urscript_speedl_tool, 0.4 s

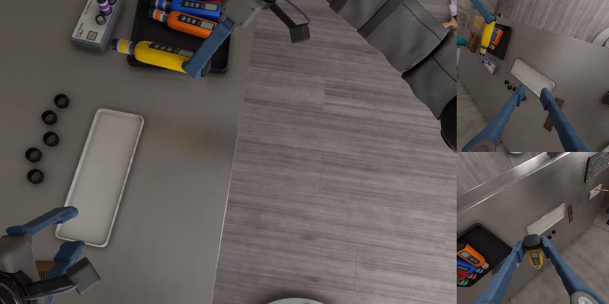R -45 611 381, -55 79 -27, -29 -48 -83, 34. L -215 578 90, 6 84 54, 14 53 -83, 34. Camera 798, 1 94 34, 100 -1 0

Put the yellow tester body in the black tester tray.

speedl(in_tool([0.011, -0.153, 0.060, 0.49, -0.03, -0.50]), a=5) # right
rq_move(255) # right
speedl(in_tool([0.001, 0.005, -0.001, -0.01, 0.00, 0.00]), a=5) # left
rq_move(185) # left
